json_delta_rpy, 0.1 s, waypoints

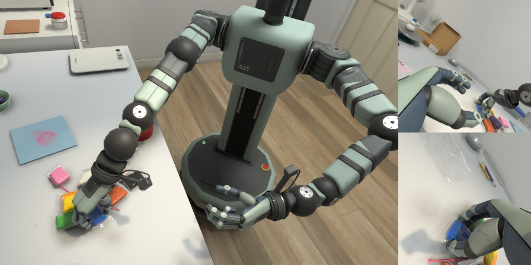R 744 -186 17, -1 1 -100, 93 -36 -1, 30, tips 13 17 105, 20 60 106, 5 61 106, -9 34 55. L 637 59 127, 0 -100 0, -100 0 0, 42, tips 13 -12 104, 20 -67 105, 5 -67 105, -9 -34 56. Camera 950 95 623, -68 -21 -70, -40 91 11

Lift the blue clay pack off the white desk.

{"right": {"position": {"x": 0.1, "y": 0.1, "z": -0.3}, "rotation": {"roll": -0.5, "pitch": 0.0, "yaw": -0.3}, "grip": 0.07, "thumb": {"thumb_x": 1.0, "thumb_y": 15.9, "thumb_z": -4.0}, "index": {"index_x": -0.7, "index_y": -8.2, "index_z": -1.9}, "middle": {"middle_x": 0.0, "middle_y": -7.1, "middle_z": -3.0}, "ring": {"ring_x": 0.0, "ring_y": 0.1, "ring_z": -4.9}}, "left": {"position": {"x": 0.0, "y": 0.2, "z": 0.0}, "rotation": {"roll": 0.6, "pitch": 0.0, "yaw": 0.0}, "thumb": {"thumb_x": 0.2, "thumb_y": -0.1, "thumb_z": 0.0}, "index": {"index_x": 0.0, "index_y": 0.2, "index_z": 0.0}, "middle": {"middle_x": 0.0, "middle_y": 0.2, "middle_z": -0.1}, "ring": {"ring_x": 0.1, "ring_y": 0.3, "ring_z": 0.1}}}
